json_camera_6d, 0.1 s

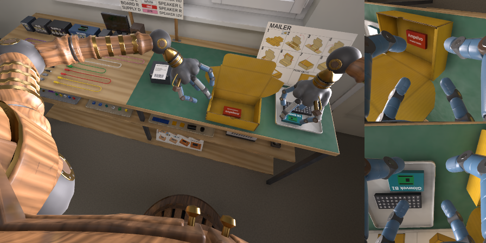R 499 -45 792, -1 52 86, -48 -75 45, 91, tips 0 -55 179, 56 0 179, 0 55 179, -56 0 179. L 92 -136 799, 61 53 59, -71 70 10, 85, tips 0 52 179, 52 0 179, 0 -52 179, -53 0 179. Base. Camera 1541, 0 -52 -86
{"right": {"position": [0.499, -0.045, 0.792], "rotation": [-0.877, 0.407, -0.254, -0.480, -0.753, 0.449], "gripper": 0.091, "thumb": [0.000, -0.055, 0.179], "index": [0.056, 0.000, 0.179], "middle": [0.000, 0.055, 0.179], "ring": [-0.056, 0.000, 0.179]}, "left": {"position": [0.092, -0.136, 0.799], "rotation": [0.360, 0.475, -0.803, -0.705, 0.702, 0.099], "gripper": 0.085, "thumb": [0.000, 0.052, 0.179], "index": [0.052, 0.000, 0.179], "middle": [0.000, -0.052, 0.179], "ring": [-0.053, 0.000, 0.179]}, "base": [0.000, 0.000, 0.000]}

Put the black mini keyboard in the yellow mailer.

{"right": {"position": [0.535, -0.060, 0.810], "rotation": [-0.877, 0.411, -0.249, -0.480, -0.752, 0.451], "gripper": 0.092, "thumb": [0.000, -0.056, 0.179], "index": [0.056, 0.000, 0.179], "middle": [0.000, 0.056, 0.179], "ring": [-0.056, 0.000, 0.179]}, "left": {"position": [0.092, -0.136, 0.800], "rotation": [0.360, 0.474, -0.804, -0.705, 0.702, 0.099], "gripper": 0.085, "thumb": [0.000, 0.053, 0.179], "index": [0.052, 0.000, 0.179], "middle": [0.000, -0.052, 0.179], "ring": [-0.053, 0.001, 0.179]}, "base": [0.000, 0.000, 0.000]}
